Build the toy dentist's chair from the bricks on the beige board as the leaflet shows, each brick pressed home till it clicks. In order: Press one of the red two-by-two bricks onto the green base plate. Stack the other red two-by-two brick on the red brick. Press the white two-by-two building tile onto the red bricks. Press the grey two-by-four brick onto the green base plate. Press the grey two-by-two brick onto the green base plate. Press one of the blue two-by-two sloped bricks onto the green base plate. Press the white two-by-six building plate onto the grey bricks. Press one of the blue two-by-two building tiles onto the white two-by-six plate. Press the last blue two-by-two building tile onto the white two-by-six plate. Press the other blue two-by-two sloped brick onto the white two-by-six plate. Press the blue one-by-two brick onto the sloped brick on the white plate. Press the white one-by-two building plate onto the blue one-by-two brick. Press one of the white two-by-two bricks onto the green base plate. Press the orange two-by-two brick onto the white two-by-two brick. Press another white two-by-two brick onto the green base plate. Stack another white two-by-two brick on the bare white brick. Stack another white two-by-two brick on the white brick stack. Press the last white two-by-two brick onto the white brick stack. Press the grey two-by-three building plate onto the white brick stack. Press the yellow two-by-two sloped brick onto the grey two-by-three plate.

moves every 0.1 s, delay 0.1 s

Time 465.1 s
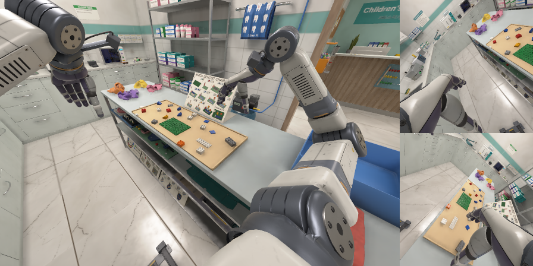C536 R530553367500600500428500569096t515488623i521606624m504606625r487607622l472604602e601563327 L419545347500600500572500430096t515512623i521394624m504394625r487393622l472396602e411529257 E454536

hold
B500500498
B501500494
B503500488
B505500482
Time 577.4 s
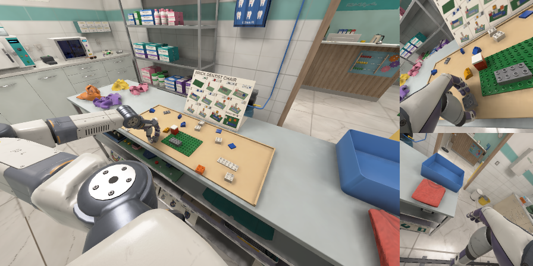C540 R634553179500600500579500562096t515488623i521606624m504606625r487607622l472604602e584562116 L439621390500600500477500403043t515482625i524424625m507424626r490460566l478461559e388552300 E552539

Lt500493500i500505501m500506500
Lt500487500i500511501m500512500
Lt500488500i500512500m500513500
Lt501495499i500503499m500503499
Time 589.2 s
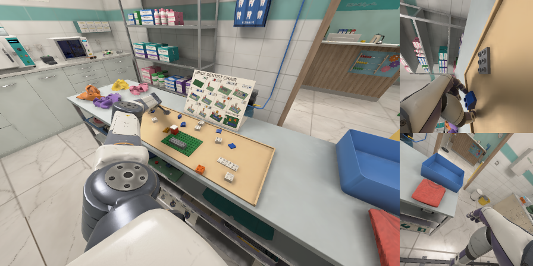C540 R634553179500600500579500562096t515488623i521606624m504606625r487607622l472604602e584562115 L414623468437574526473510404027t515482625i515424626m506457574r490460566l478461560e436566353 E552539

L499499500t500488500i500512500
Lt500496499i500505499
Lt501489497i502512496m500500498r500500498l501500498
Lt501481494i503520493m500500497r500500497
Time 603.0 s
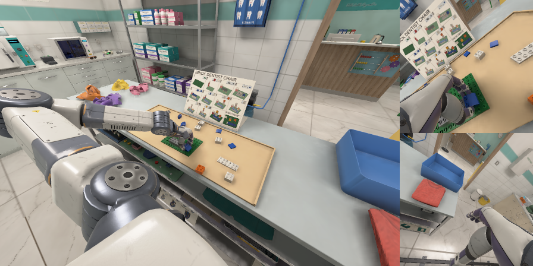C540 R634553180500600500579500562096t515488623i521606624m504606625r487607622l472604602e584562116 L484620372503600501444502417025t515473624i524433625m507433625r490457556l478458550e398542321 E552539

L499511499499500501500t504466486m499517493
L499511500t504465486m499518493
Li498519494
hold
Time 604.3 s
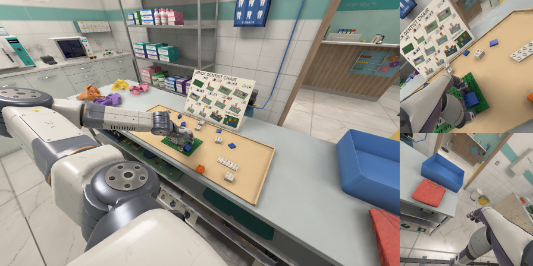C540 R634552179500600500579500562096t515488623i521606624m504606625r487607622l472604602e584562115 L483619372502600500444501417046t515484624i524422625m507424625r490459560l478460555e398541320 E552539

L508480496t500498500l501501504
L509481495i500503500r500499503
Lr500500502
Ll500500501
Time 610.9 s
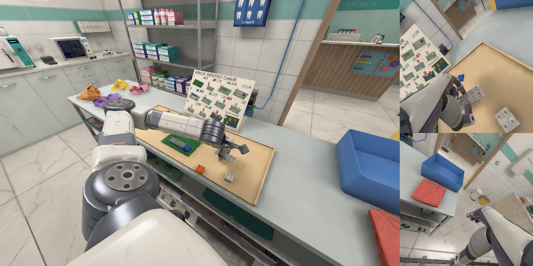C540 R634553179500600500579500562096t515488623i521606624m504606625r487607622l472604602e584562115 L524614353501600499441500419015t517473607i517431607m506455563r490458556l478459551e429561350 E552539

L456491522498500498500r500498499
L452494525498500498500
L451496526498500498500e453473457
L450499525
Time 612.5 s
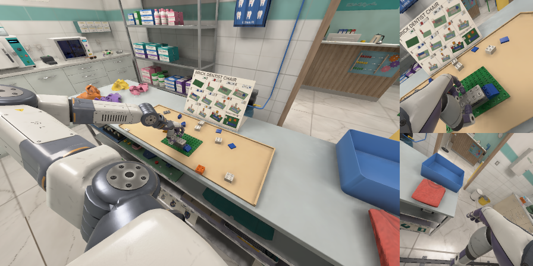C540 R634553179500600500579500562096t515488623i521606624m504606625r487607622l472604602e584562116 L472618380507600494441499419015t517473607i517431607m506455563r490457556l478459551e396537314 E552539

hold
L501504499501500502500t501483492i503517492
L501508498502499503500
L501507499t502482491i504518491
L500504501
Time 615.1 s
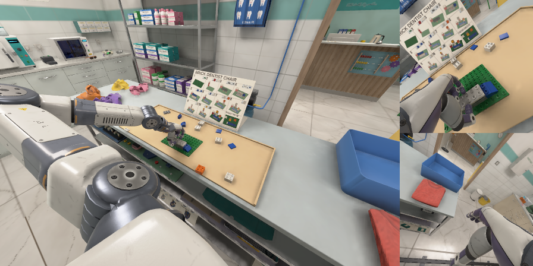C540 R634553179500600500579500562096t515488623i521606624m504606625r487607622l472604602e584562116 L472620379505600496441499419015t518474607i517432607m506455563r490457556l478459551e396537315 E552539

L498500500
L498500501500501500500
hold
L500500502
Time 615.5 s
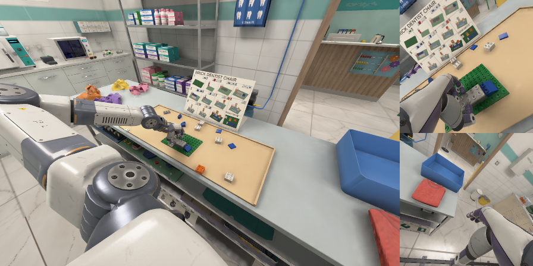C540 R634553179500600500579500562096t515488623i521606624m504606625r487607622l472604602e584562116 L471620380505600496441499420015t518474607i517432607m506455563r490457556l478459551e396537315 E552539

L501501502500499500500
hold
L502501501
L502501500500501500500
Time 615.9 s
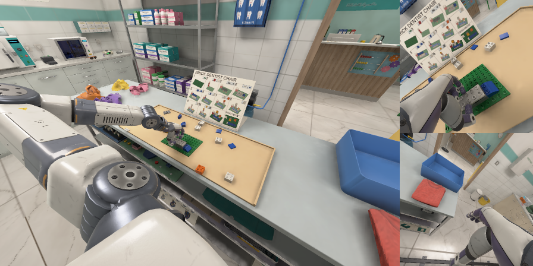C540 R634553180500600500579500562096t515488623i521606624m504606625r487607622l472604602e584562116 L472620380505600496441499419015t518474607i517432607m506455563r490457556l478459551e396537316 E552539

L502501499
L501501498
L500501499
hold
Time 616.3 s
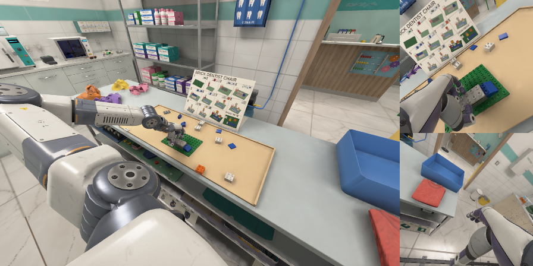C540 R634553179500600500579500562096t515488623i521606624m504606625r487607622l472604602e584562115 L472620380505600496441500420015t518474607i517432607m506455563r490457556l478459551e396537316 E552539

L499502500
L499503500
Lt500483492
L499503500500499501500
hold
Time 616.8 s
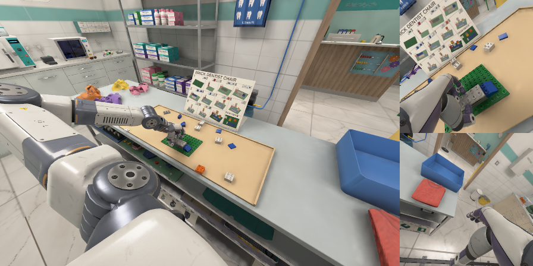C540 R634553180500600500579500562096t515488623i521606624m504606625r487607622l472604602e584562116 L472620380505600496441500419015t518474607i517432607m506455563r490457556l478459551e396537316 E552539

hold
L499503500
Lt500491497i501509497
L499501500t501500500i500501500
Lt500502500i500498500
L499500500t500505500i500496500
L499496500501500501500t499505500i500496500
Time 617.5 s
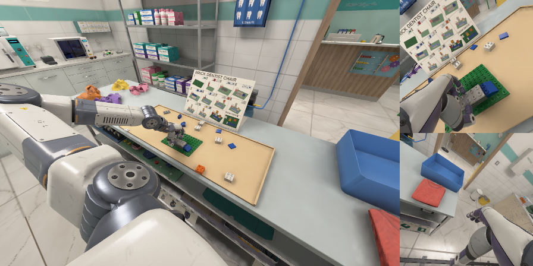C540 R634553179500600500579500562096t515488623i521606624m504606625r487607622l472604602e584562115 L472620380504600496441499419017t518475607i517430607m506455563r490457556l478459551e396537316 E552539

L499488500503498504500t499503500
L499486500504498504500m500501504r500502504l500500502
L500491500m500502507r500501503l500501503
L500497500501500501500m500502507r500502507l501502506
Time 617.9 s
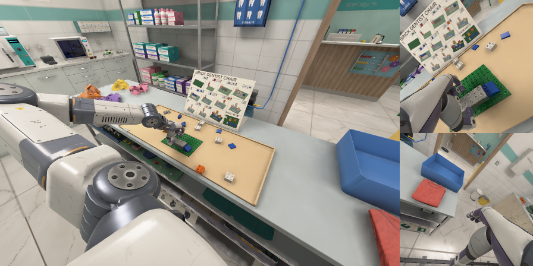C540 R634553179500600500579500562096t515488623i521606624m504606625r487607622l472604602e584562116 L471616380500600500443500418022t517479607i517427608m506456565r490458558l478459552e396536314 E552539

Li499500500m500500506r500500504
Lt501488500i501512500m500499505r500501506l501501505
hold
Lt500496499i500501499l500500502
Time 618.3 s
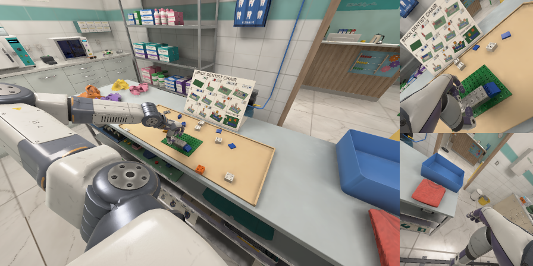C540 R634553179500600500579500562096t515488623i521606624m504606625r487607622l472604602e584562115 L471616380500600500443500418013t517473607i517434608m506457573r490459565l479461558e396536314 E552539

Lt500494497i501505497m500500498r500500499l500500499
Lt500498500i500503500m500500501r500501500l500500501
Lt500501499i501507498m500500499r500500499l500500499
Lt500503501i500501501m500500501r500500501l500500501
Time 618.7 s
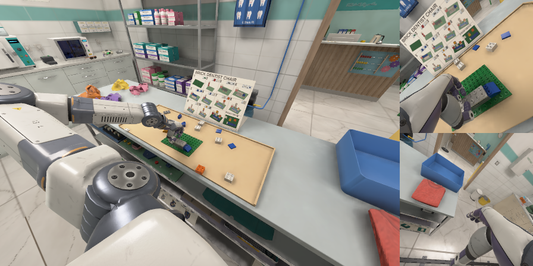C540 R634553179500600500579500562096t515488623i521606624m504606625r487607622l472604602e584562115 L471616380500600500443500418004t518466606i518439607m506457574r490460565l479461559e396536314 E552539

Lt500498499i500503499r499500500l500500499
Lt501489496i501508497m500500498r500500498l500500498
Lt500498500i500501500m500500501r500500501l501500500
L500503500t499502502i499496502l500500501
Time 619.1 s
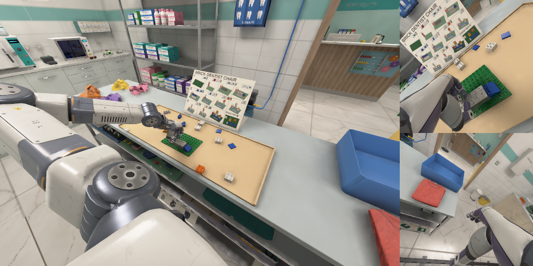C540 R634553179500600500579500562096t515488623i521606624m504606625r487607622l472604602e584562116 L471616380500600500443500418000t518462604i519445605m506457572r490460564l478461558e396536314 E552539

L500506500t499505503
L500510500
L500513499
L499515498
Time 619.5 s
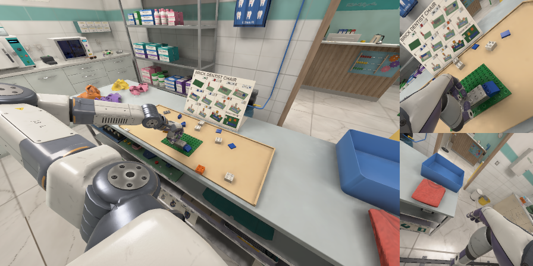C540 R634553179500600500579500562096t515488623i521606624m504606625r487607622l472604602e584562116 L471618380500600500443500418003t517466606i518440607m506457574r490460566l478461559e396537315 E552539

L498520498t500501501
L498522498i500498502
Lt501499501i500501502m500500499r500500499l501500499
L498518498t501496501i500503502m500500497r500500497l501500497
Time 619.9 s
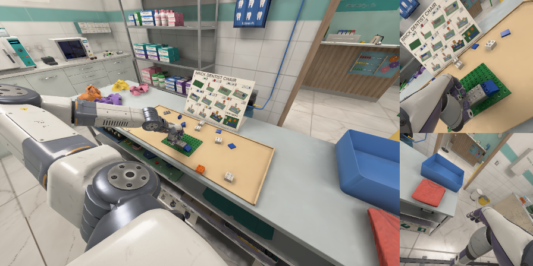C539 R634553180500600501579500562096t515488623i521606624m504606625r487607622l472604602e584562117 L471620381501600502443502418002t517465603i519439603m506457574r490460566l478461559e396538317 E552539

Lt501492499i501507500
Lt501490498i501509500m500500497r500500497l501500497
L498515498t501493499m500500497r500500497
L499504498t500498501i500506502m500500497r500500497l500500498
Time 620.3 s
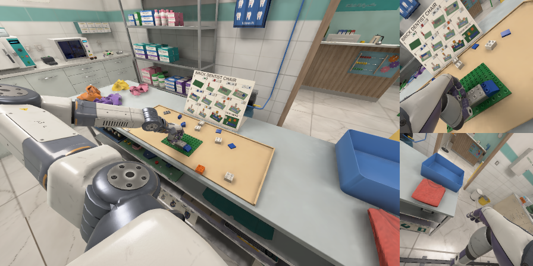C540 R634553180500600500579500562096t515488623i521606624m504606625r487607622l472604602e584562116 L471621381502600502443503418000t518456600i519442601m506457571r490460563l479461556e396538316 E552539

L499492497t500501502m500500498l500500498e499499497
L499485497t500503502i500501503m500500501r500499500l501500500
L502480500500502500500t500508503i499496503m500500502r500500503l500500503
L513480506500510500500t499511504i498492503m500500505r500500504
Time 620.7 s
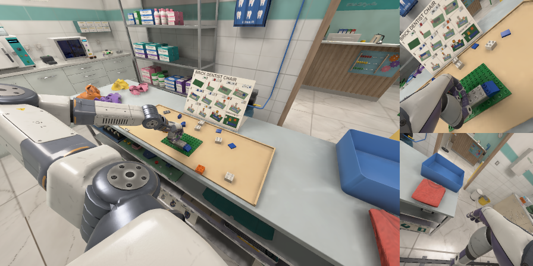C540 R634552179500600500579500562096t515488623i521606624m504606625r487607622l472604602e584562116 L471616380500600500443500418000t518459603i519445605m506457569r490460561l479461555e396536314 E552539

L526482514500520501500t499510503i498492503m500499505r500500504l500501503
L538487520500526500500t498517502i498484501m500500502l500500502
L544491524500528500500t499513501m500500501l500500502
L547495525500527500500t499510501
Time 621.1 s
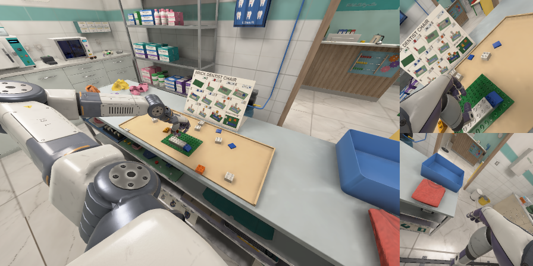C540 R634552179500600500579500562096t515488623i521606624m504606625r487607622l472604602e584562116 L482610385500600500423500436017t517476607i517430608m506457574r490460565l479461559e401541325 E552539

L548497524500527500500t500504499
L549499524500527500500
L548500525500528500500t500500499
L548502525501527500500
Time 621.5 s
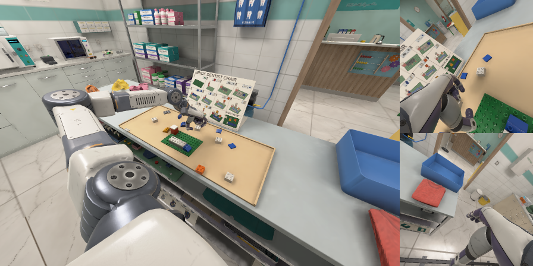C540 R634552179500600500579500562096t515488623i521606624m504606625r487607622l472604602e584562116 L501609395499600499405499469026t517482606i516425607m506457574r490460566l479461559e416553342 E552539

L548503525501527500500
L547506525501527500500e564525533
L545508523500527500500e569520528
L537511519500527500500e567516521
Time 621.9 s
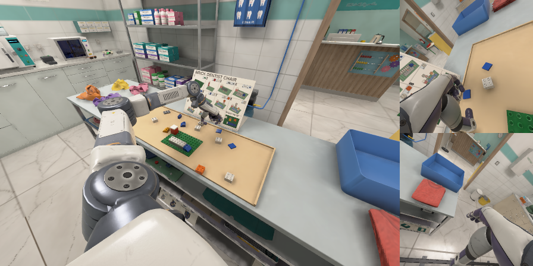C540 R634553179500600500579500562096t515488623i521606624m504606625r487607622l472604602e584562115 L523611406500600499401500512025t516481606i516425607m506457574r490460566l479461559e441564356 E552539

L526513513501525500500e556512513
L512508507501517500500
hold
L499500500
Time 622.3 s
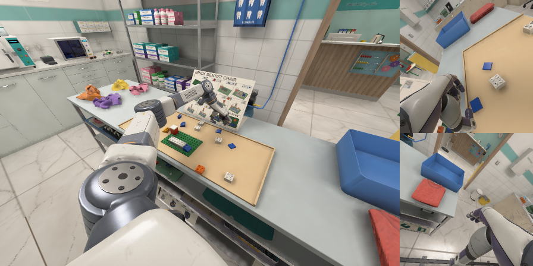C540 R634553179500600500579500562096t515488623i521606624m504606625r487607622l472604602e584562115 L529615409500600499407500536025t516481606i516425607m506457574r490460566l479461559e457567359 E552539

hold
hold
L500500501
L500502501
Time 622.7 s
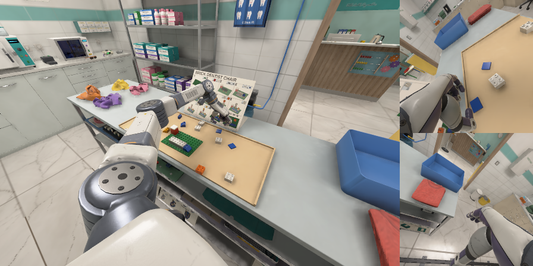C540 R634553179500600500579500562096t515488623i521606624m504606625r487607622l472604602e584562115 L529615409500600500407500536025t516481606i516425607m506457574r490460566l479461559e457567359 E552539

L499514500
L498528499
L498532499500499500500
L499526500
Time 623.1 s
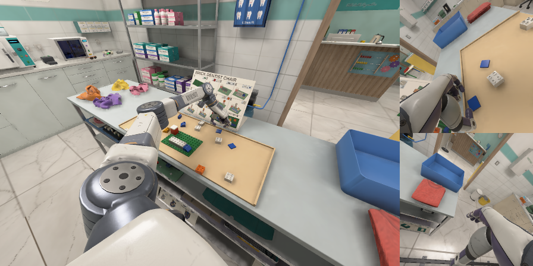C540 R634553179500600500579500562096t515488623i521606624m504606625r487607622l472604602e584562116 L529622409499600500406500535025t516481606i516425607m506457574r490460566l479461559e457570359 E552539

L500517500
L500511500
hold
hold
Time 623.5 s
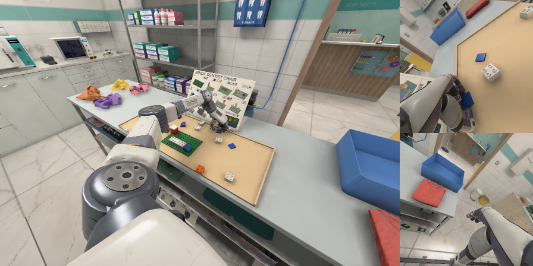C540 R634553179500600500579500562096t515488623i521606624m504606625r487607622l472604602e584562116 L529628409500600500406500535025t516481606i516425607m506457574r490460566l479461559e458572358 E552539

hold
Lt501489500i501510501
Lt500497500i500503500
Lt500493498i501508498m500500497r500500498l500499498
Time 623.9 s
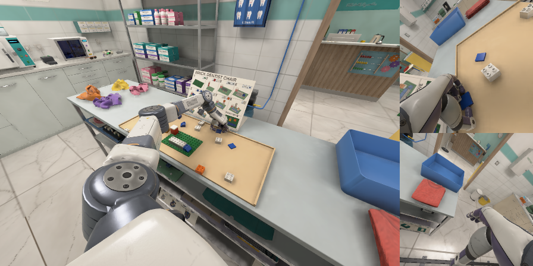C540 R634553180500600500579500562096t515488623i521606624m504606625r487607622l472604602e584562116 L529628409500600500406500535017t517476606i517430607m506457574r490460566l479461559e457572359 E552539

Lt501489496i502511495r500500497l501500497
L500497500t501487496i502512495m500500497l501499497
L500492500t501487496i502512495m500500497r500500497l501499498
L497481498t501486495i502513495m500500497r500500497l500500498
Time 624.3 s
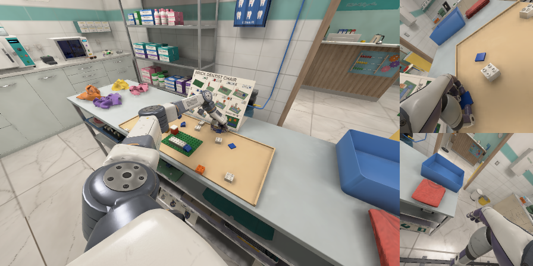C540 R634553179500600500579500562096t515488623i521606624m504606625r487607622l472604602e584562115 L529626409500600500406500534015t517474607i517431607m506457569r491460562l479460556e457572358 E552539

L492468494t501486494i502514495m500500497l500500498
L490467493m500500497r500500497l500500498
L494481496
L498495499m500500497r499499497l500499498
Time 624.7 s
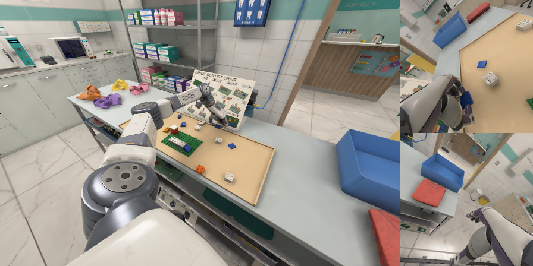C540 R634553180500600500579500562096t515488623i521606624m504606625r487607622l472604602e584562116 L526616408500600501406500535014t517473607i517431607m506457566r491460559l479460554e452568358 E552539

hold
hold
L492494495499490500500m500499498r500499499l500499498e479491496
L483488489499479500500
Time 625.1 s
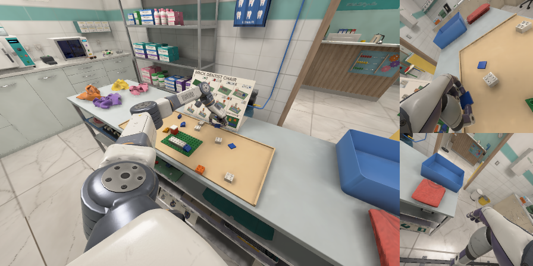C540 R634553179500600500579500562096t515488623i521606624m504606625r487607622l472604602e584562115 L525616407499600500405499531015t517474607i517431607m507456564r490459557l478459552e449567358 E552539

L471487481499473500500
L464490475499473500500m500499500r500499499
L460494472499474500500
L460496472499473500500
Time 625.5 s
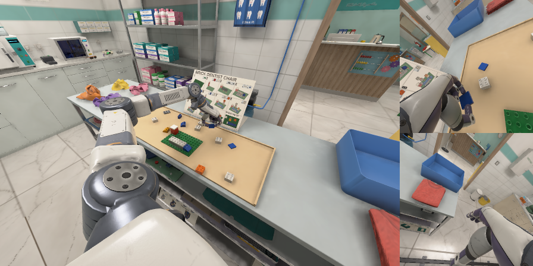C540 R634552179500600500579500562096t515488623i521606624m504606625r487607622l472604602e584562116 L512611398499600499400499494015t517473607i517431607m506455563r490458556l478458551e426559349 E552539

L460498472499473499500
L459500472499473499500
L459501472498474499500
L459503472498473500500
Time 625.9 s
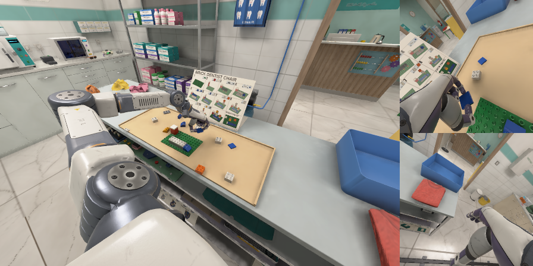C540 R634552179500600500579500562096t515488623i521606624m504606625r487607622l472604602e584562116 L496611387501600498409500458015t517473607i517431607m506455563r490458556l478458550e408546334 E552539

L460505473498473500500e473470460
L462507474499473500500e480473463
L469510479499473499500e486480471
L479513485499475499500
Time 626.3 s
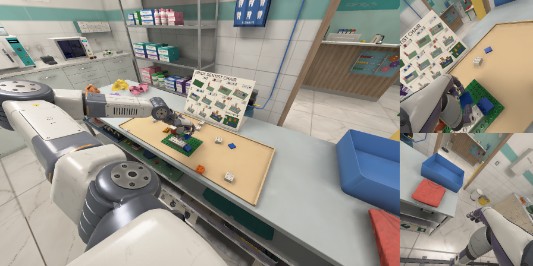C540 R634553180500600500579500562096t515488623i521606624m504606625r487607622l472604602e584562116 L481614377502600497431499428015t517473607i517431607m506455563r490458556l478458550e399536319 E552539

L490509493499484499500
L497504498499493500500
hold
hold
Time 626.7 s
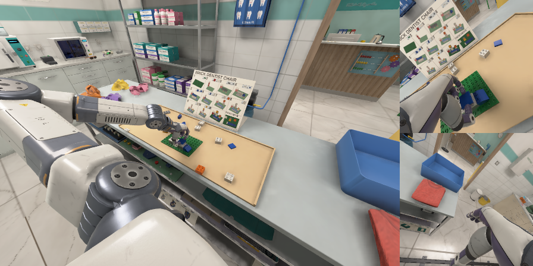C540 R634553179500600500579500562096t515488623i521606624m504606625r487607622l472604602e584562115 L478617375503600496442499419015t517473607i517431607m506455563r490458556l478458550e398535317 E552539

hold
L501504500t501484492i503516492r500499500
L501508500499499500500i503517492
L500507500499498499500t501482492i504518492
L498504500
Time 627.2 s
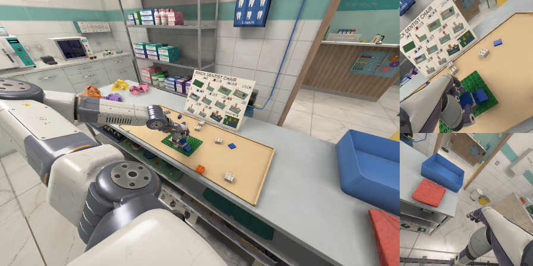C540 R634553179500600500579500562096t515488623i521606624m504606625r487607622l472604602e584562115 L479619375504600495443498418015t517474607i518432608m506455563r490457556l478458550e398536318 E552539

L498501500500501500500
L498501501500503501500
L499502502500500500500
L500502502500496500500t502483493i500517492
